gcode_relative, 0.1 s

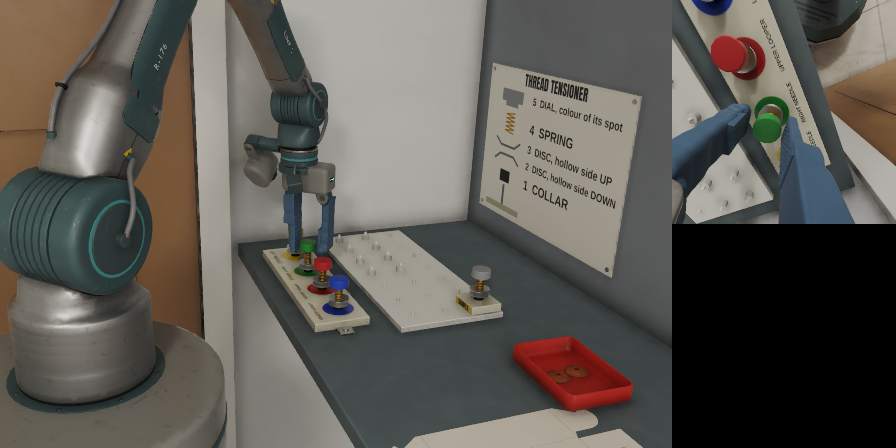R 536 -51 63, 0 0 -100, 0 100 0, 38. Base. Camera -549 -507 517, 89 32 -33, 34 -94 2

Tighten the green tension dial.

G91 G1 X-4.0 Y-1.9 Z0.6 A-0.1 B-0.1 C12.9 S38.5
